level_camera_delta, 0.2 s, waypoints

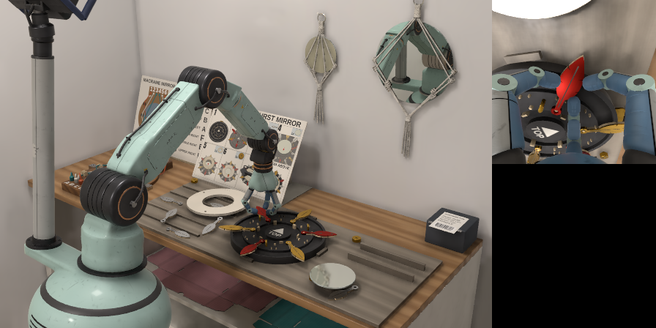R 42 910 1800, 1 100 0, 97 -1 23, 31, tips 0 -27 133, 18 10 132, -19 11 132. Base. Camera 950, -1 38 92, 100 2 0

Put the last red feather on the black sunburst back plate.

R500500500500500500485t500504498i499498499m501498499 B500500500
